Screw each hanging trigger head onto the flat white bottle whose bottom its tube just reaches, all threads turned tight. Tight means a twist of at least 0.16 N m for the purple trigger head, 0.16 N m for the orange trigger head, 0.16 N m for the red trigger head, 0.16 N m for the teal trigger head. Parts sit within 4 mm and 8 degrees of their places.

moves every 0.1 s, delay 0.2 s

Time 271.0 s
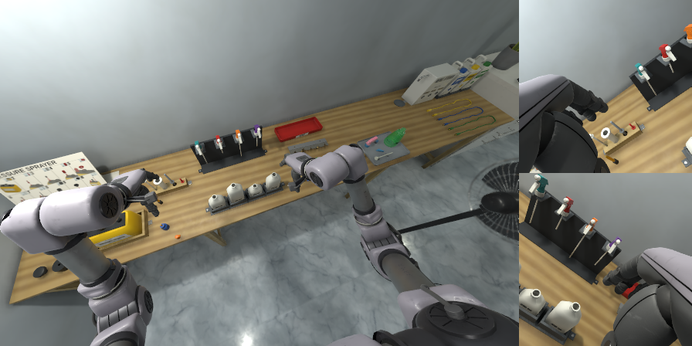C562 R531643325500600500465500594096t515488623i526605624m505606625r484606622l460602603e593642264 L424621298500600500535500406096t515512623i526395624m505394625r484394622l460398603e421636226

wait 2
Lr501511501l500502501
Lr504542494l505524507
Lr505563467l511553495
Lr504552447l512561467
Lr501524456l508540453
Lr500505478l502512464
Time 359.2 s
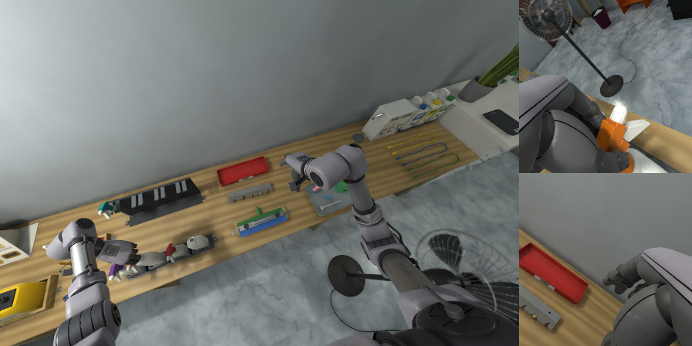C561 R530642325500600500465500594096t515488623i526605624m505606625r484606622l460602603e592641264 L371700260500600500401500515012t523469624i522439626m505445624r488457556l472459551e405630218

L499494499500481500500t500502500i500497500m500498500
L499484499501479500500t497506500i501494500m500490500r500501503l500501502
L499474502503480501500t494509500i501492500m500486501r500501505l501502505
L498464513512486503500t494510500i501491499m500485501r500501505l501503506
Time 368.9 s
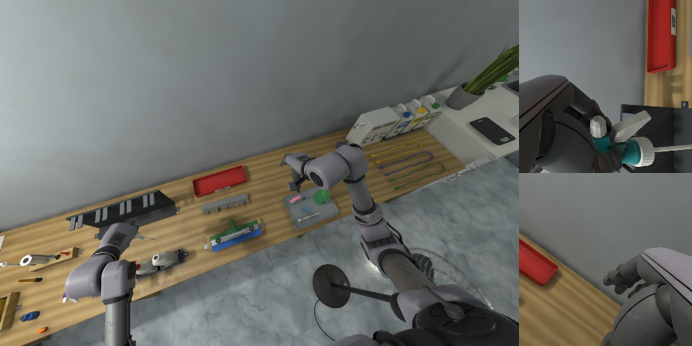C561 R528642325500600500465500594096t515488623i526605624m505606625r484606622l460602603e590640264 L376668278441580514481503402010t516465624i522439625m505440625r488457556l472460551e429650177

L517488472499451500500
L516495469499457500500
L513499473499468501500
L507501484499483501500t504466483
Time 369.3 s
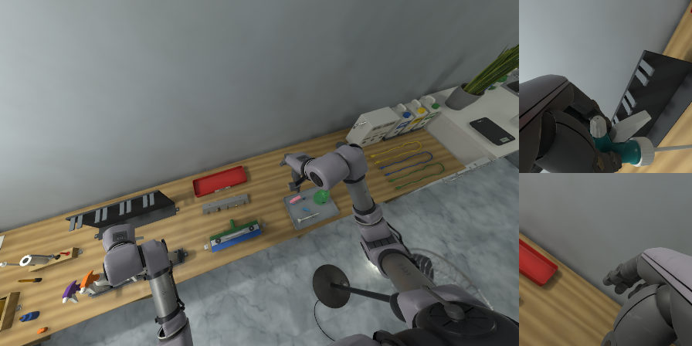C561 R528642325500600500465500594096t515488623i526605624m505606625r484606622l460602603e590641263 L382662267446581476546504411010t516465624i522439625m505440625r488457556l472460551e454655193

L503501494498494500500
hold
hold
L500506500499500499500
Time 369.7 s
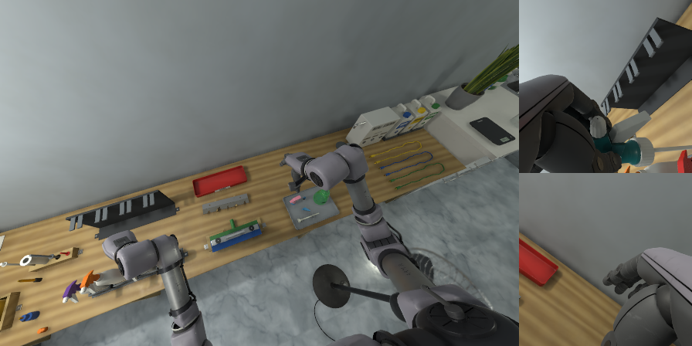C561 R528642325500600500465500594096t515488623i526605624m505606625r484606622l460602603e590640264 L384662262450580466559503419010t515465624i522439625m505440625r488457556l472460551e458655195

L499511500498500499500
L499519500498498499500
L499526501499493500500
L498535502500482500500
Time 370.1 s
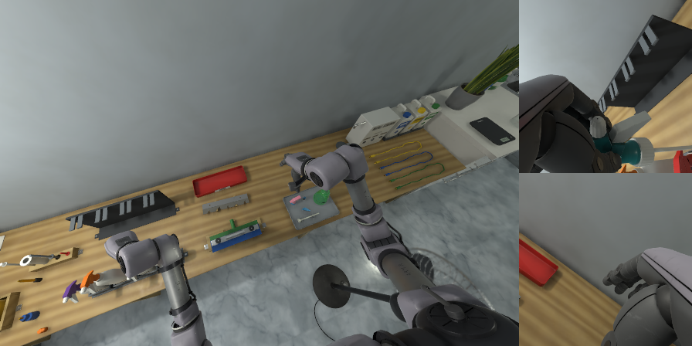C561 R528642325500600500465500594096t515488623i526605624m505606625r484606622l460602603e590640263 L384667262452580464560501420010t515465624i522439625m505440625r488457556l472460551e458655194

L496540504501471500500
L495544505500464500500
L494546505500461500500
L494542503500464501500
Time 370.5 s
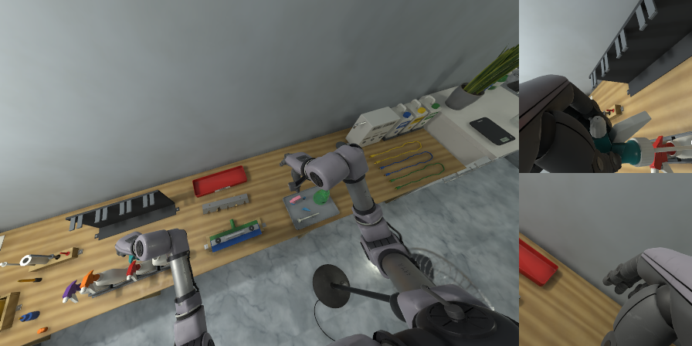C561 R528642325500600500465500594096t515488623i526605624m505606625r484606622l460602603e590640263 L383683263467580450584500446010t515465624i522439625m505440625r488457556l472460551e455653202

L495534501500471501500
L498521500500483500500
hold
hold
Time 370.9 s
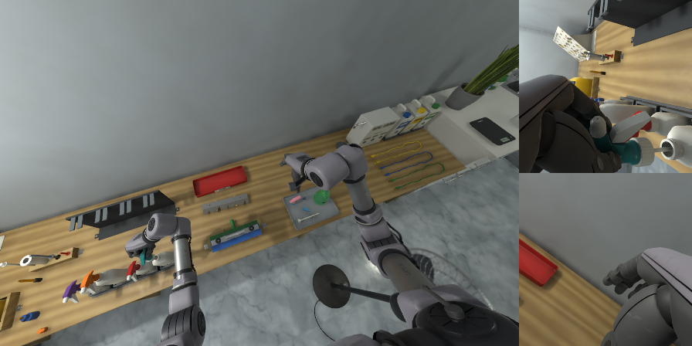C561 R528642325500600500465500594096t515488623i526605624m505606625r484606622l460602603e590641263 L382696263490580440599501484010t515465624i522439625m505440625r488457556l472460551e448649216

L500500500500500500500
hold
hold
hold
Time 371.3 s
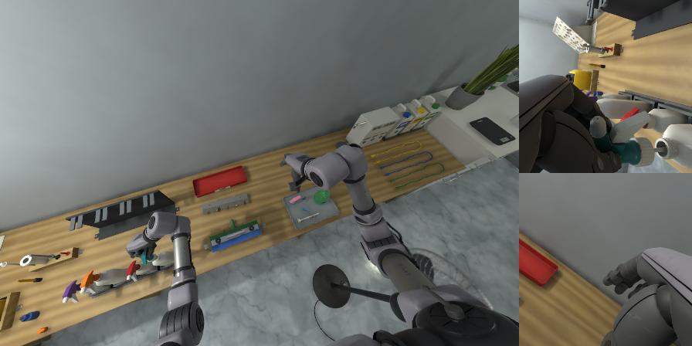C561 R528642325500600500465500594096t515488623i526605624m505606625r484606622l460602603e590640263 L382697263490580440599501485010t515465624i522439625m505440625r488457556l472460551e448649216

hold
hold
L499500500
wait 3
L500507500501500500500
L501514500501499500500
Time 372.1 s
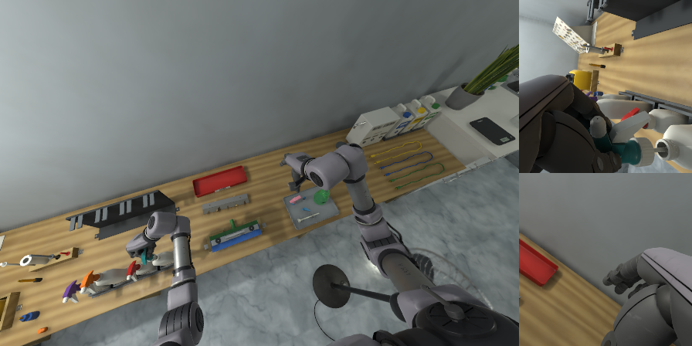C561 R528642325500600500465500594096t515488623i526605624m505606625r484606622l460602603e590640263 L382697263490580440599501485010t515465624i522439625m505440625r488457556l472460551e448649216

L501516500501498499500
L500513501501496500500
L497509501500488500500
L496506500500479500500
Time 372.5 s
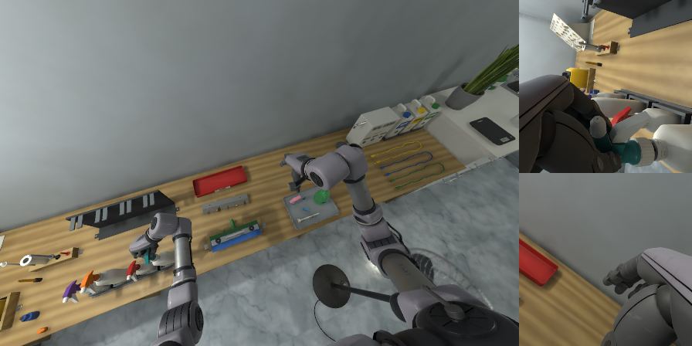C561 R528642325500600500465500594096t515488623i526605624m505606625r484606622l460602603e590640264 L382702263492581441599501488010t515465624i522439625m505440625r488457556l472460551e447649218

L494503501500472500500
L495503500500472500500
L497504500500481500500
L499505499
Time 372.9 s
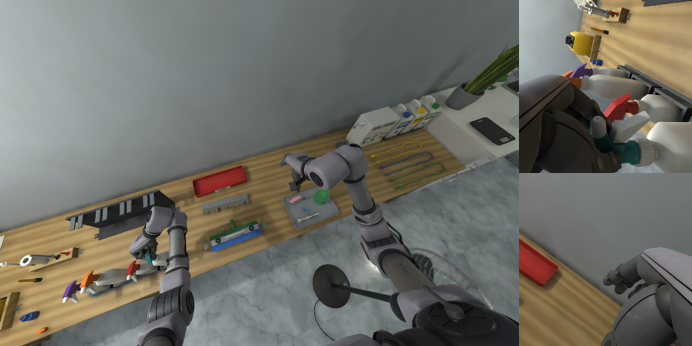C561 R528642325500600500465500594096t515488623i526605624m505606625r484606622l460602603e590640263 L381705263513580442597501522010t515465624i522439625m505440625r488457556l472460551e439641230

hold
hold
L503503500500513499500
L505503500500527499500
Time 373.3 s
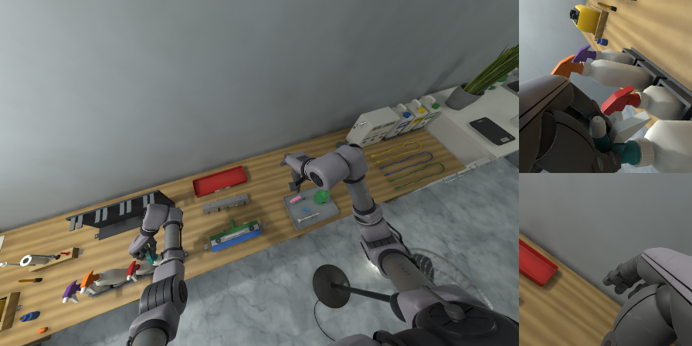C561 R528642325500600500465500594096t515488623i526605624m505606625r484606622l460602603e590640263 L381706263516581443596501529010t515465624i522439625m505440625r488457556l472460551e437639233

L509503499500541500500
L510503497500551500500
L511503495500556500500t505467484i498522490
L511503492500558500500
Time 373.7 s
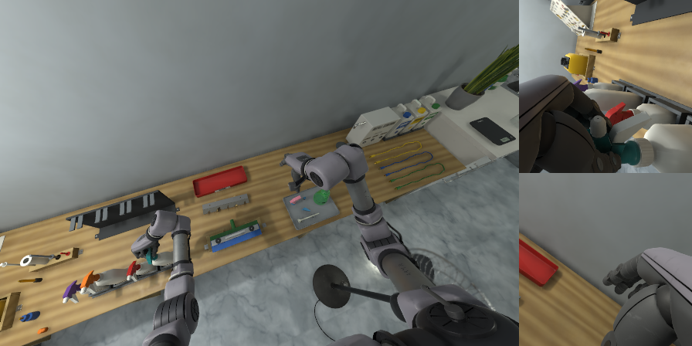C561 R528642325500600500465500594096t515488623i526605624m505606625r484606622l460602603e590640263 L382706264487581442598501479010t515465624i522439625m505440625r488457556l472460551e448649216

L509503491500558500500
L508503490501558500500
L506503489501556500500
L504503489501554500500
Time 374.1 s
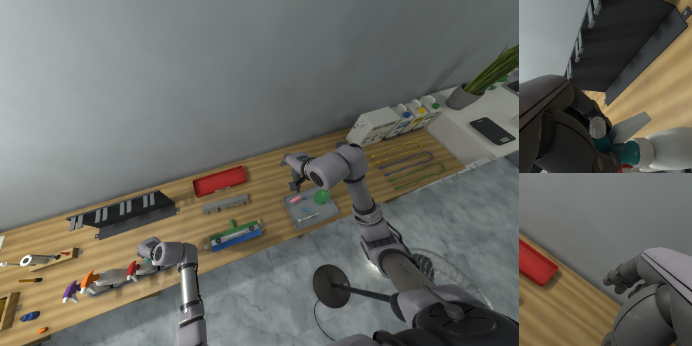C561 R528642325500600500465500594096t515488623i526605624m505606625r484606622l460602603e590640264 L384706262450581469553500415010t515465624i522440625m505440624r488457556l472460551e457655186

L502503489501551500500
L500503490501544500500
L499503492500540500500
L498503492500539500500
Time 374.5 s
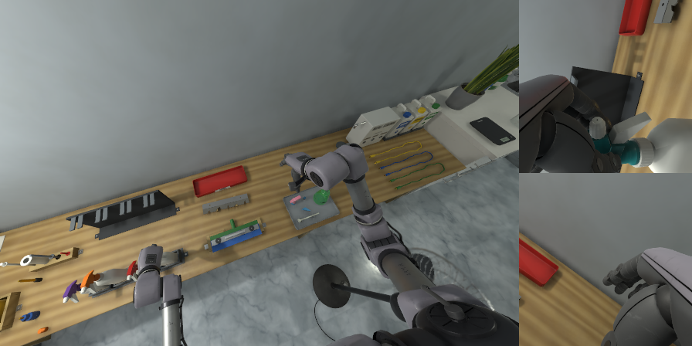C561 R528642325500600500465500594096t515488623i526605624m505606625r484606622l460602603e590640264 L384706260441580509487501401010t514465624i522440625m505440624r488457556l472460551e446651164

L498503493500539500500
L497503493500539500500
L496503493500540500500
L495503494500539500500
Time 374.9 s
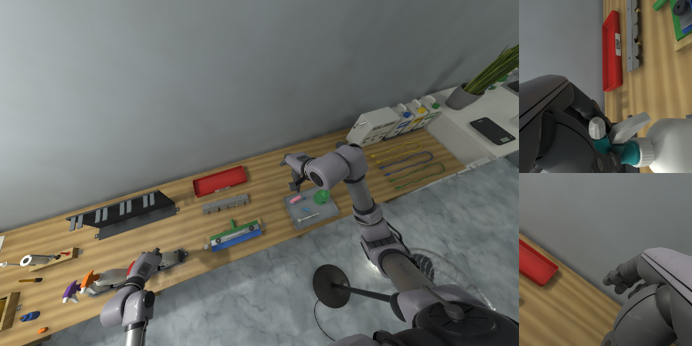C561 R528642325500600500465500594096t515488623i526605624m505606625r484606622l460602603e590640263 L384706259453580538438501421010t514465624i522440625m505440624r488457556l472460551e424642154

L495503495499538499500
L495502496500536499500
L497502498500525499500
hold
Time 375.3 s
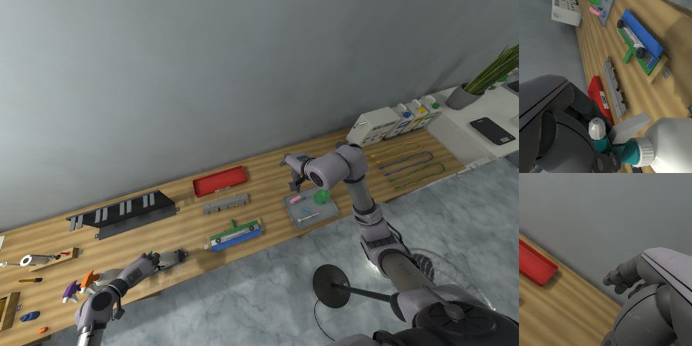C561 R528642325500600500465500594096t515488623i526605624m505606625r484606622l460602603e590641263 L383706258478580556407501462010t514465624i522440625m505440624r488457556l472460551e406634160

hold
L501502499
Lt505474489i499516494m500513494
L501501499t501491497i500506498m500505498
Lt500501500i500499500m500499500
L501500500498500500500
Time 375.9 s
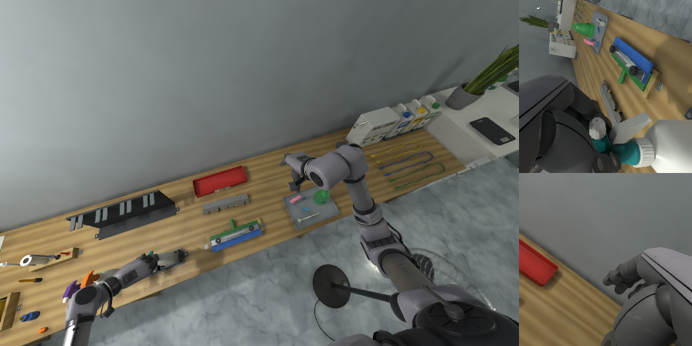C561 R528642325500600500465500594096t515488623i526605624m505606625r484606622l460602603e590640263 L382706258484580557404501471010t515465624i522440625m505440625r488457556l472460551e405634163

L500497502494500498500i500499500m500499500
L500491505486499496500t500500499
L499484509478497493500t500502500i500497500m500497500
L498476512472491489500t500508500i501493500m500493500r500501503l500501502
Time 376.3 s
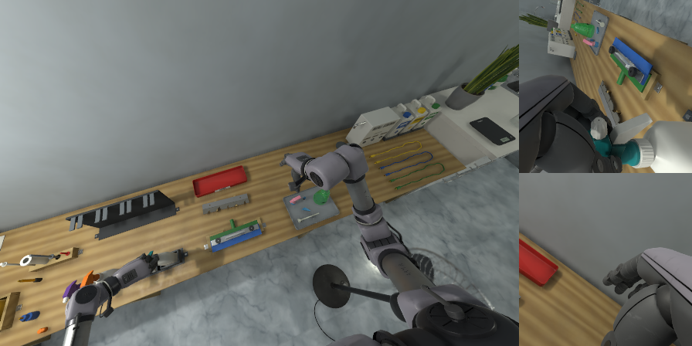C561 R528642325500600500465500594096t515488623i526605624m505606625r484606622l460602603e590640264 L382705258485584552405502470015t514468624i522438625m505438625r488457556l472460551e405634166

L497472513469482487500t500511500i501491500m500491500r500501505l501502505
L497478510473470487500t501507500i501494500m500494500r500501505l501503506
L497487507481459488500i500498500m500498500r500501505l500502506
L497495502490450492500t500499500r500501505
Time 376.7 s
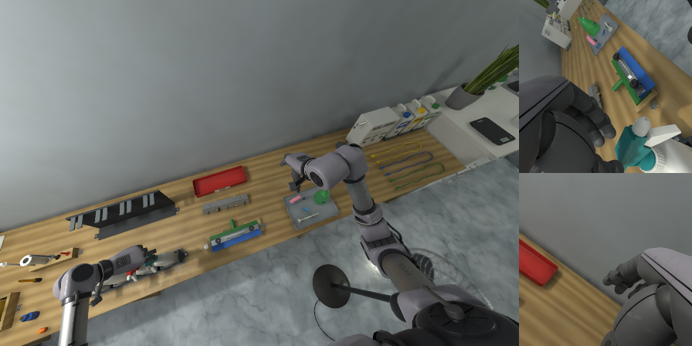C561 R528642325500600500465500594096t515488623i526605624m505606625r484606622l460602603e590640263 L382696261494599515412501453030t514476624i523430625m505431625r488458559l473461554e404636179

L497498499497445496500r500502504
L499501497500444499500r500501503l500500501
L500501498501443500500l500500501
L500500499501444501500
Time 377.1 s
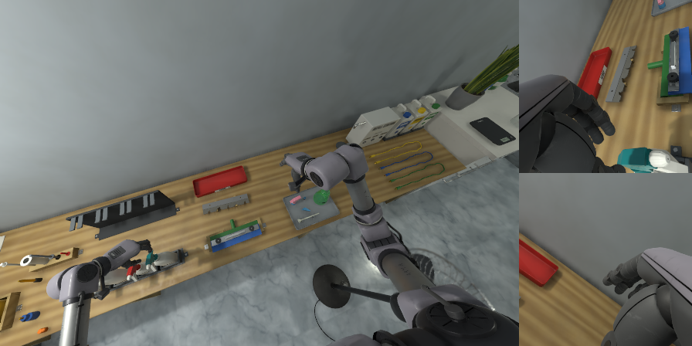C561 R528642325500600500465500594096t515488623i526605624m505606625r484606622l460602603e590640264 L381694261500600499464499407031t515476624i523430625m505430625r489460565l473463558e407636167

L500500498501444501500
L500500497501444501500
L501500498501443501500
L502500498500444501500
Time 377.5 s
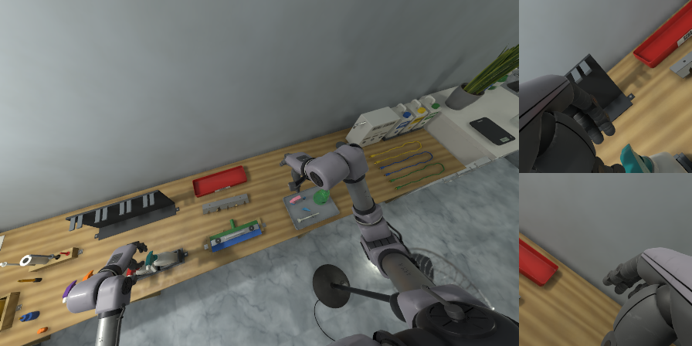C561 R528642325500600500465500594096t515488623i526605624m505606625r484606622l460602603e590640264 L380694261501600500541499409031t515476624i523430625m505430625r489460566l473463559e425646165

L502500498499443501500
L502500498499442500500
L503500498499445500500
L503500499499449501500
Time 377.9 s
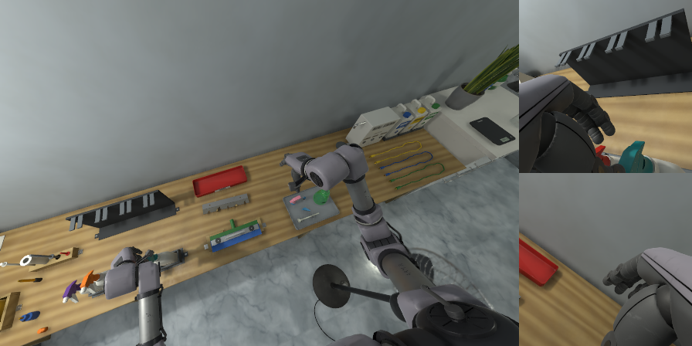C561 R528642325500600500465500594096t515488623i526605624m505606625r484606622l460602603e590640263 L381694260501600501594500466031t515476624i523430625m505430625r489460566l473463559e443654181

L503501499499456501500
L502500500499474500500
hold
hold
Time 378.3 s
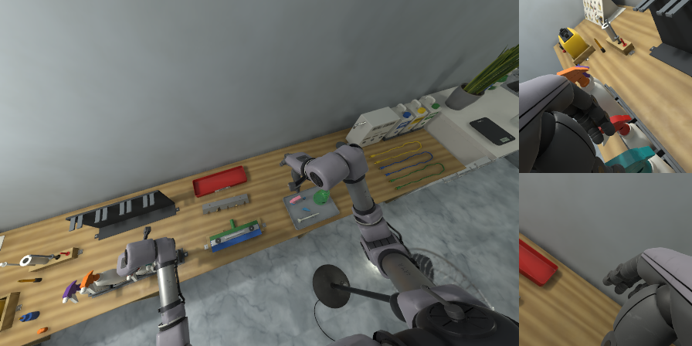C561 R528642325500600500465500594096t515488623i526605624m505606625r484606622l460602603e590641263 L382694259500600502595500532031t515476624i523430625m505430625r489460566l473463559e446654196

L501501499499500500500
L500501500
hold
hold
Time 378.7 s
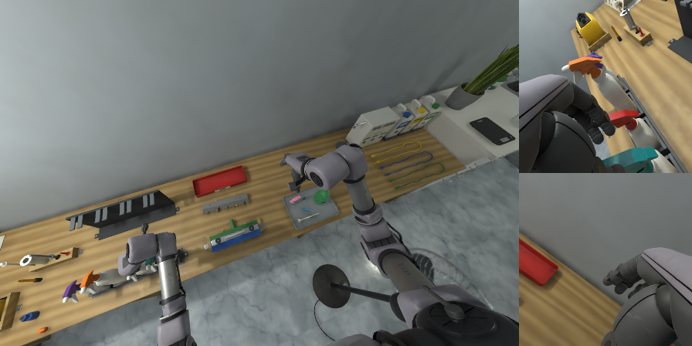C561 R528642325500600500465500594096t515488623i526605624m505606625r484606622l460602603e590640264 L382694259500600500593500536031t515476624i523430625m505430625r489460566l473463559e446654197

hold
hold
hold
L500514500500499500500t500499500i500501500m500501500
L499526501500498500500t500496500i500504500m500504500
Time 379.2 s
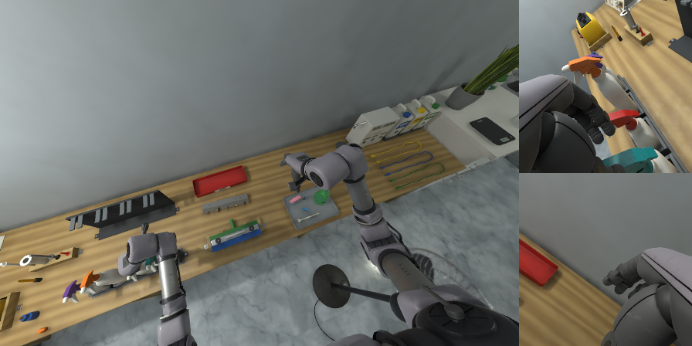C561 R528642325500600500465500594096t515488623i526605624m505606625r484606622l460602603e590640263 L382694259500600500593500536031t515476624i523430625m505430625r489460566l473463559e446654197

L500528500
L500520501500499500500i500504500m500504500
L500511500t500497500i500504500m500504500
L500506500t500497500i500504500m500504500
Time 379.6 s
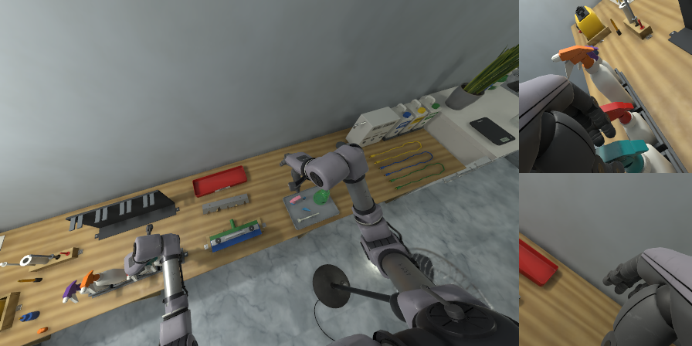C561 R528642325500600500465500594096t515488623i526605624m505606625r484606622l460602603e590640264 L381704259500600500593500538024t515473624i522434625m505434625r489460566l473463559e447654198

L500503500t500497500i500504500m500504500
L500502500t500497500i500504500m500504500
L500502500t500497500i500504500m500504500
L500502500500502500500t500496500i500504500m500504500
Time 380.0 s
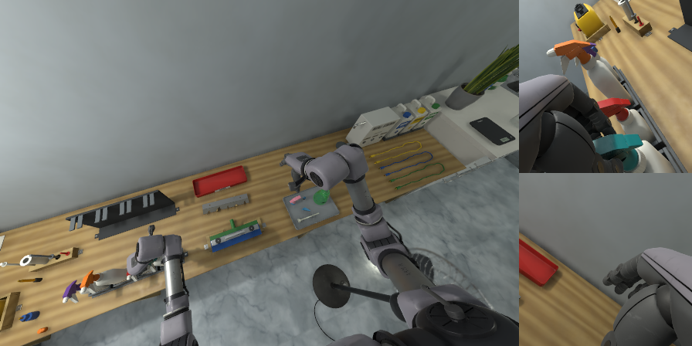C561 R528642325500600500465500594096t515488623i526605624m505606625r484606622l460602603e590640263 L381706259500600500593500538016t515470624i522438625m505439625r489460566l473463559e447654198

L499501500500512500500t500501500i500505500m500499500
L499501500500525500500t501494498i500503499m500502499
L498502500500542500500t502478492i499509496m500509495r500500498l500500498
L498501501500554500500t504464484i499515493m500516492r500500497
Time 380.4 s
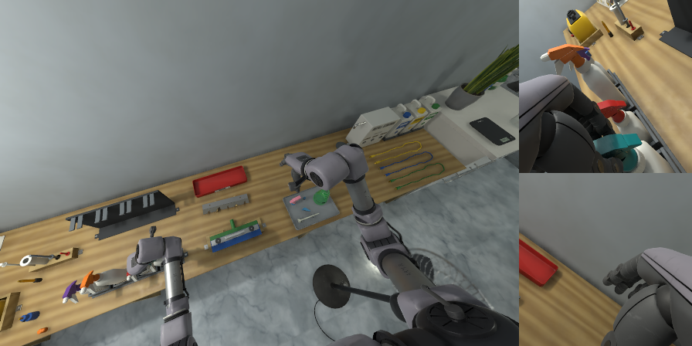C561 R528642325500600500465500594096t515488623i526605624m505606625r484606622l460602603e590640263 L381706260500600500598500522015t515471624i521441626m505440625r489460566l473463559e447654194

L498501501500561500500t505463482i499518492m500516492l500500497
L498501501501562500500i498519492r500500497
L499500502501562500500r500500497l500500498
L499500502501563500500t504465483l500500498
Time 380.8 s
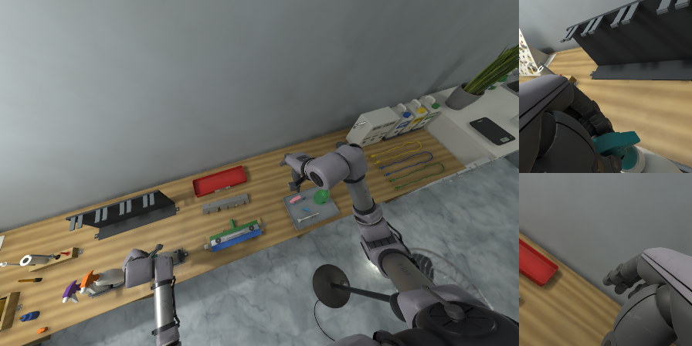C561 R528642325500600500465500594096t515488623i526605624m505606625r484606622l460602603e590640264 L381706260500600499584499446010t515467623i522441625m505442624r489460563l473463556e441653176

L500501503501560499500r500500497l500500498
L501501503501559499500
L501501502500560499500r500499497l500499498
L502501502500560499500
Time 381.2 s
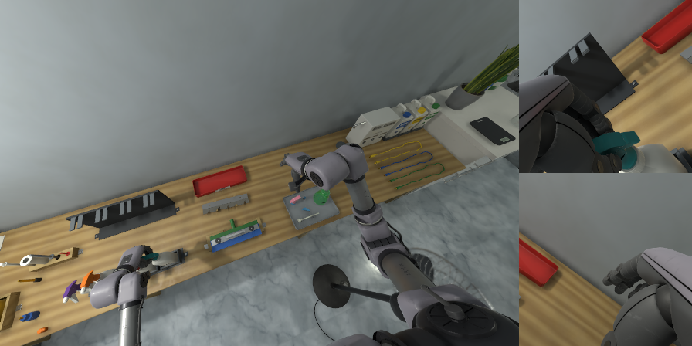C561 R528642325500600500465500594096t515488623i526605624m505606625r484606622l460602603e590640264 L381707261499600499514499401010t515467623i522441625m505442624r489460559l473463554e422645168

L502500502500560499500
L503500501500561498500r500499498l500499498
L503500501500556498500
L503500501500549498500
